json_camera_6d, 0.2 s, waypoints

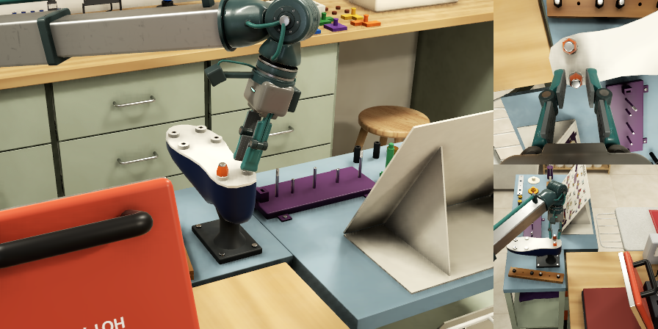R 0 -13 1149, -30 89 34, -31 -43 85, 26. Base. Camera 667, 1 -90 -44
{"arm": {"position": [0.000, -0.013, 1.149], "rotation": [-0.900, -0.149, -0.409, -0.315, -0.426, 0.848], "gripper": 0.026}, "base": [0.000, 0.000, 0.000]}

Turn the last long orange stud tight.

{"arm": {"position": [0.000, -0.012, 1.150], "rotation": [-0.753, -0.002, -0.658, -0.612, -0.363, 0.702], "gripper": 0.026}, "base": [0.000, 0.000, 0.000]}
